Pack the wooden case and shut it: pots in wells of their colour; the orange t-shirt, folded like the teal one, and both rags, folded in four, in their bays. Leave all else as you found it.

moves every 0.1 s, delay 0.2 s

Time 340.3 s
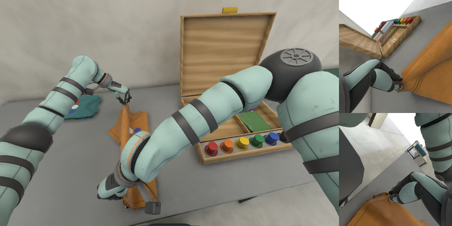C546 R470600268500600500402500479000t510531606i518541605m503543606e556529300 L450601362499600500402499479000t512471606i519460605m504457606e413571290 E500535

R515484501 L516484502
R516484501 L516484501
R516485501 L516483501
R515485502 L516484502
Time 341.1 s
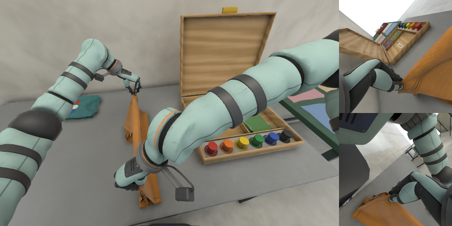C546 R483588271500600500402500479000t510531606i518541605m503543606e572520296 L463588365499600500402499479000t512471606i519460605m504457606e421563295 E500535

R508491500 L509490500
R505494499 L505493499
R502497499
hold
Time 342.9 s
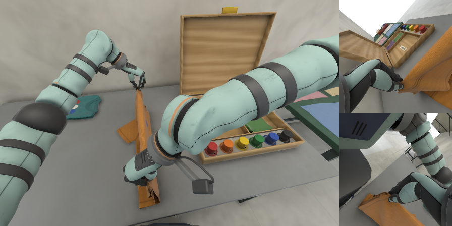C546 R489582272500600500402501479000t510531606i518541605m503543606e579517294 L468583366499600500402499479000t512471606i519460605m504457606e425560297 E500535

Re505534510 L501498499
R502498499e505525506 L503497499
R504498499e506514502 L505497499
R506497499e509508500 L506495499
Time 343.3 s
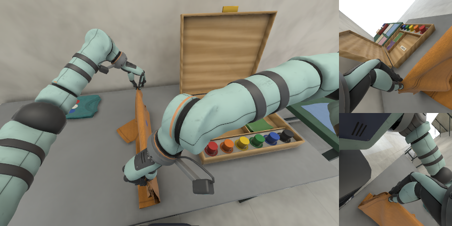C546 R489582271500600500402500479000t510531606i518541605m503543606e580527297 L468582366499600500402499479000t512471606i519460605m504457606e425560297 E500535

R508496500e510504498 L507495499
R509496501e512501497 L509495500
R510496501 L510495500
R510495500500499500500 L510495500
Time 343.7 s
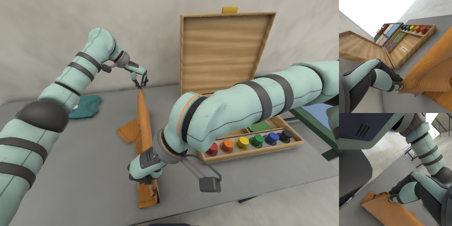C546 R492581272500600500402500479000t510531606i518541605m503543606e583531297 L471581366499600500402499479000t512471606i519460605m504457606e427559298 E500535

R510495500 L510494500
R508497500 L508496500
R505499500 L505498499
R501501499 L501499499
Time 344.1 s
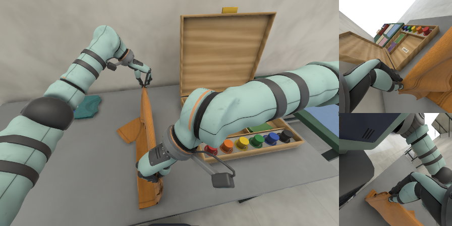C546 R496580273500600500402500478000t510531606i518541605m503543606e588531296 L475580367499600500402499479000t512471606i519460605m504457606e430557299 E500535

R498502498 L498502498
R495504498 L495503497500500499500
R493505497 L493504497
R491504497 L491505497
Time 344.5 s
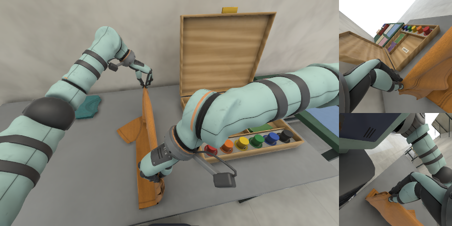C546 R496581273500600500402500478000t510531606i518541605m503543606e589531295 L475581367500600500402499479000t512471606i519460605m504457606e431557299 E500535

R489504497 L489504496
R488505496 L488504495501500499500
R488505496500500499500 L487505495
R487505496 L487505496
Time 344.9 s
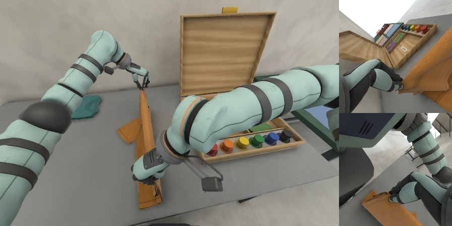C546 R492584272500600500402500478000t510531606i518541605m503543606e584533297 L472583367500600500402500479000t512471606i519460605m504457606e427560298 E500535

R487505496 L488505496
R489506496 L488505496500500499500
R489507496501500499500 L488506496
R488508496 L488508496500500499500
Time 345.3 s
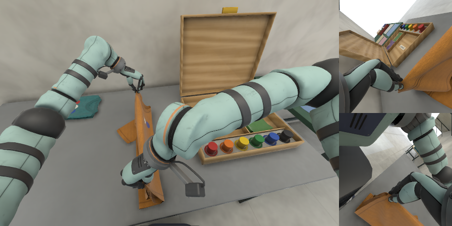C546 R486587271502600500402501478000t510531606i518541605m503543606e577534299 L466587365501600501402502479000t512471606i519460605m504457606e423563296 E500535

R488509496500500499500 L488509496
R488509496 L488509496500500499500
R489509496501500499500 L489509496500500499500
R489509497501500499500 L489509496500500499500
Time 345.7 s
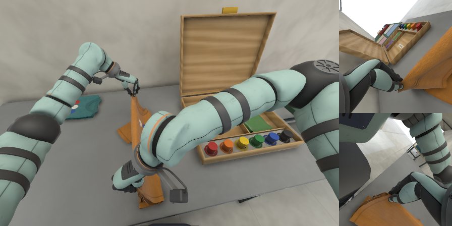C546 R481591270504600500402503478000t510531606i518541605m503543606e570536301 L460591364503600501402503479000t512471606i519460605m504457606e419566294 E500535

R489510496 L489509496500500499500
R490510496500500499500 L490509496501500499500
R491510497501500498500 L491510497501500498500
R491510497 L491510497
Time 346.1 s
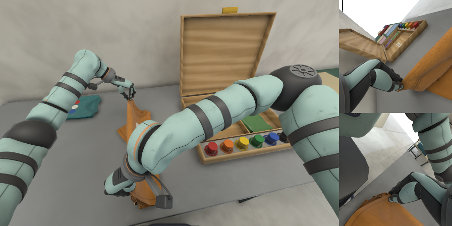C546 R475596268505600501403505478000t510531606i518541605m503543606e563538302 L455596363505600501402505479000t512471606i519460605m504457606e415570291 E500535

R492511496500500499500 L491510496500500498500
R492511497500500498500 L492511496
R492511497501500498500 L492510497501500499500
R491510497501500498500 L491509497501500498500
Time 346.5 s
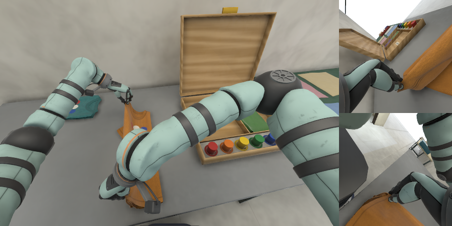C546 R472601268508600501403508478000t510531606i518541605m503543606e557541302 L451601362508600502403508479000t512471606i519460605m504457606e413573289 E500535

R491508497 L491508497
R491507496501500498500 L491508496500500498500
R491507496501500498500 L491507496501500497500
R490507497501500498500 L490506497501500497500
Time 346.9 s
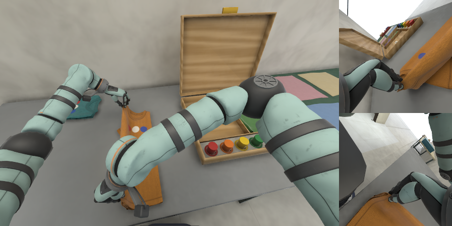C546 R468606267511599502403511478000t510531606i518541605m503543606e550543301 L447606361510599502403511479000t512471606i519460605m504457606e411576287 E500535

R490506497501500497500 L490506497501500498500
R490506497 L491505496501500498500
R490506496501501498500 L490506496500500497500
R491506496501500497500 L490506497500500497500
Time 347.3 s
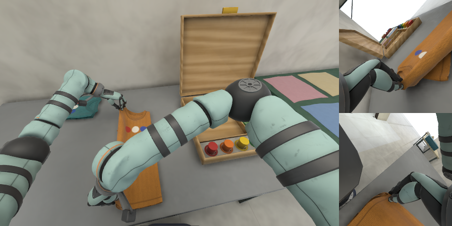C546 R462610266516599503404516478000t510531606i518541605m503543606e543544300 L442610360515599504404516479000t512471606i519460605m504457606e409579285 E500535

R491506497 L491505496501500498500
R490506497500500498500 L490506496501500498500
R491506497501501497500 L490506497501500497500
R491507497501500497500 L491506497501500497500
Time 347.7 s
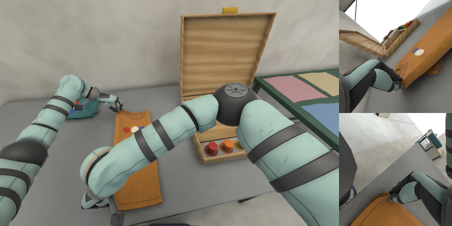C546 R458613265519598504404519479000t510531606i518541605m503543606e537546298 L438613359519598504404520479000t512471606i519460605m504457606e407581283 E500535

R490507496501500498500 L491506496500500498500
R490506496501500498500 L491506496500500498500
R491506497501500497500 L490506496501500497500
R492506497501500497500 L491506497501500497500
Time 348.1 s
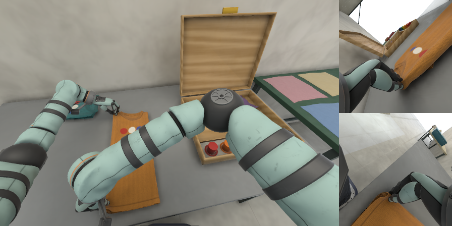C546 R453617264524597505405524479000t510531606i518541605m503543606e530547295 L433617358524597505405524479000t512470606i519460605m504457606e407582282 E500535

R492505497501500498500 L493505497501500498500
R493504498500500499500 L494503497
R496503498500500499500e495511497 L495502497500500499500
R498501498e498510499
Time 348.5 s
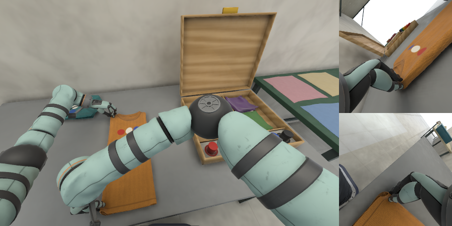C546 R449620263528596506406528479000t510531606i518541605m503543606e524549292 L429620357528596506406528480000t512470606i519460605m504457606e407583281 E500535

hold
hold
hold
L501498498
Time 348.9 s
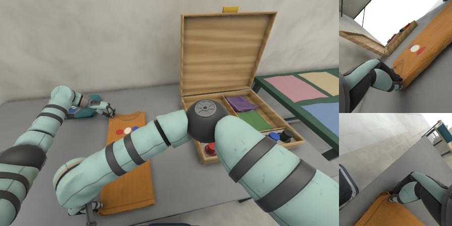C546 R448621262529596506407529479000t510531606i518541605m503543606e523551291 L428621357529596506407529479000t512470606i519460605m504457606e406583281 E500535

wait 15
Ri499491496
Rt504513496i499495498m500498498 Lt502486496i498503499m500502499
Rt503500498i500507500m500507499 Lt501498498i499493501m500493500
Rt502489499i500517501m500513500 Lt501509499i500483501m500487500
Rt502485499i500518500m500517500 Lt501513499i500482501m500482500
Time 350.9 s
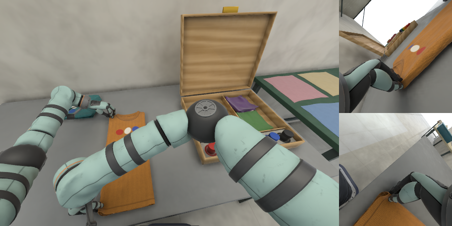C546 R448621262529596506407529479000t510532606i518542605m503543606e523551291 L428621357528596506407529479000t512470606i519459605m504457606e406583281 E500535

Rt501485500i500516500 Lt501514499i499483499m500488499
Rt501493500i499507500 Lt500508500i499490499m500493500
Ri500502500 Lt500503500i499496499m500498499
Lm500499500
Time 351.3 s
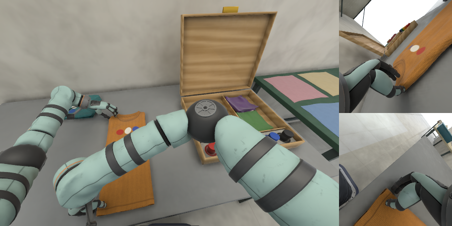C546 R448621262529596506407529479029t512518605i518560606m503560606e523551291 L428621357528596506407529479028t513481604i518441606m504440605e406583281 E500535

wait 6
R500498499 L500497498
R499498499 L499497498
R498498498 L498497498
R498497498e499507499 L498497498
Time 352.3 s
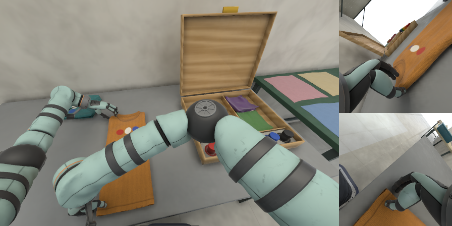C546 R448621262529596506407529479031t513517605i518561606m503561606e523551291 L428621357528596506407529480031t513483604i517439605m504439605e406583281 E500535

R499497499e500508499 L498497498
R499497499 L499497498
R498498498 L499496498
R498498498e498507499 L498497498
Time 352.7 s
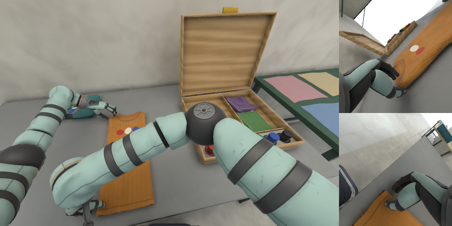C546 R447620262529596506407529479031t513517605i518561606m503561606e522553291 L426621357529596506407529479031t513483604i517439605m504439605e406582281 E500535

R499498499e500508500
hold
R501498499
hold
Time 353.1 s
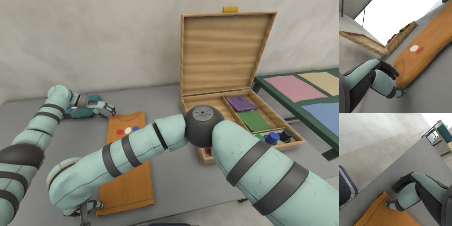C546 R446620262529596506407529479031t513517605i518561606m503561606e522554290 L425620357528596506407529479031t513483604i517439605m504439605e406582281 E500535

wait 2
R501495499t500497500i500503500m500503500 L501495498t500504500i500496500m500496500
R500492499t500492500i500509500m500508500e499492500 L500491498t500509500i500491500m500490500
R500489499t500490500i500510500m500509500e499492500 L499488498t500509500i500491500
R501487500e501497501 L499486497t500507500
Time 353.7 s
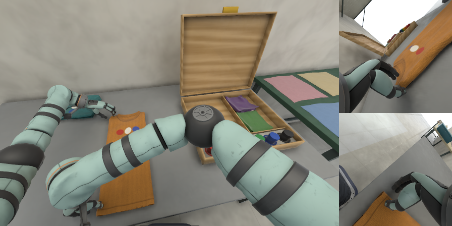C546 R446619262529596506407529479032t513517605i518561606m503562606e522554290 L425619357528596506407529480032t513483605i517438605m504438605e405582281 E500535

R503486502e503491502 L499485495
R506486504500502501500e505483503 L499486494500498500500
R512487508501507503500e514482508 L500487490499493502500
R518489513501511504500e522487512 L501488486498489504500
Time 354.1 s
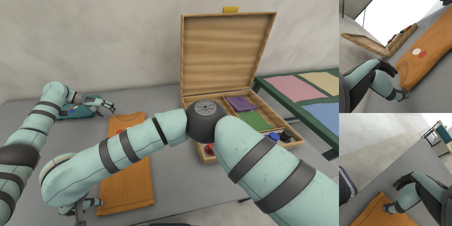C546 R446614263529596506407529479050t513508605i518571606m503570606e522550291 L424614356528596506407529479050t512492605i517430605m503429605e403581280 E500535

R522490516500513505500e528490513 L502489484497488505500
R525491517500514505500 L503490483497487504500
R526492518500514505500 L503491482498487504500
R526492518501513505500e534501511 L503491482498487504500
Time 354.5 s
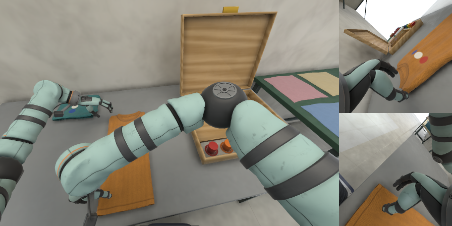C546 R453610268523597503403523494051t513507605i518571606m503571606e531543295 L424610351522597507409523465051t513492605i517429605m503429605e395584271 E500535

R525491518501513505500e535503510 L503491482497487504500
R525491519501514505500 L502492483497488504500
R524492519501514505500 L502492483497488505500
R523492519500513505500 L503492482498487505500
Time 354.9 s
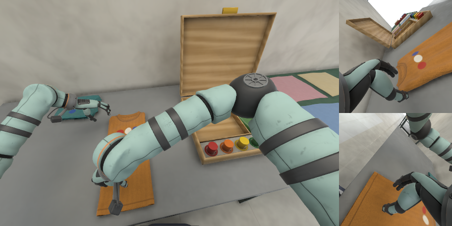C546 R463607277515599499402515515051t513507605i518571606m503571606e546541300 L425607344514599507417515446051t513493605i517429605m503429605e387584260 E500535

R520494519500513504500 L505493482498487503500
R516495520501514503500 L506494483498487502500
R512497521501515501500 L506496483498486501500
R509498522501514500500 L506498483498485500500
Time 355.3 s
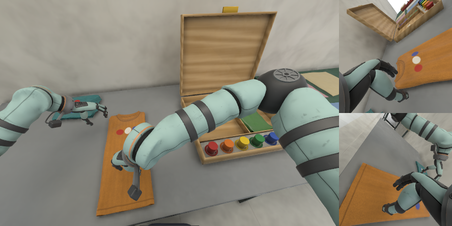C546 R472604286507600497407507535051t513507605i518571606m503571606e560540302 L426604336506600506429508431051t513493605i517429605m503429605e381580253 E500535

R507498522502514501500 L506498483499485500500
R507498522502514501500 L507498483499486500500
R507499522501515501500 L508498483498486500500
R507499522501515501500 L508498483498485501500
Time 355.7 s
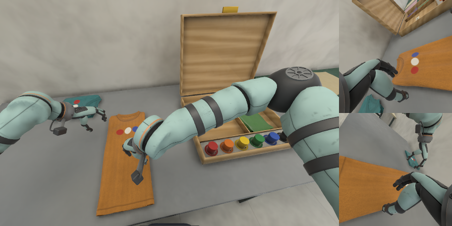C546 R476603296504600498416505555051t513507605i518571606m503571606e564539302 L428603329503600505446506416051t513493605i517429605m503429605e377576246 E500535

R507498522502514501500 L508498483499485501500
R506498522502514501500 L507498483499485500500
R506498522501514501500 L507499483498486500500
R507499521501514501500 L507499484498486501500
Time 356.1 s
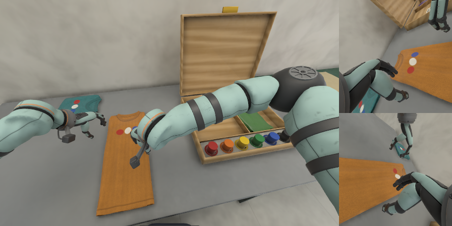C546 R479603307502600498431503572051t513507605i518571606m503571606e565539302 L431603322501600503466504406051t513493605i517429605m504429605e375572243 E500535

R507499519502514501500 L507498485499486501500
R505498517502513501500 L506498486499487500500
R504498514501510501500 L505498488499490500500
R504498510501506500500 L504498491499493500500
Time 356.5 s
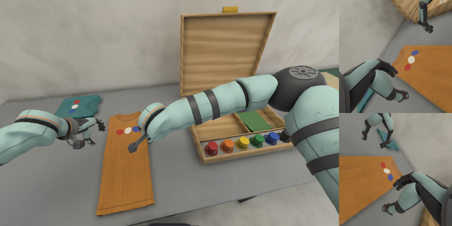C546 R481603316501600499448501586051t513507605i518571606m503571606e565539302 L434603315500600502488502401051t513493605i517429605m504429605e374570244 E500535

R503498505 L503498495
R501499501
R501499499500500500500
hold
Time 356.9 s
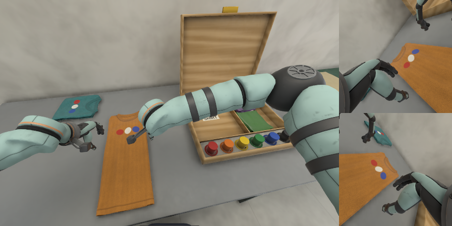C546 R482603322500600500457500590051t513507605i518571606m503571606e565538302 L436603311500600501499501400051t513493605i517429605m504429605e374569245 E500535

R500498499 L501499499
R499501498 L501501499
R498504497 L502504499
R495508497 L504508498
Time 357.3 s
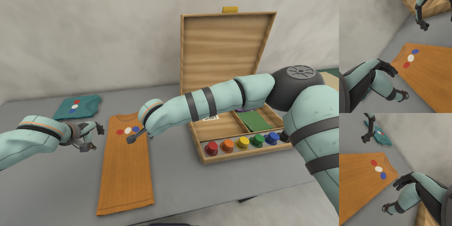C546 R482603322500600500457500590051t513507605i518571606m503571606e564539302 L436603311500600500499500400051t513493605i517429605m504429605e374569245 E500535

R493511497 L504511498500501500500
R492513496500499501500 L504513499
R492513495 L505513499
R492513495 L505514498
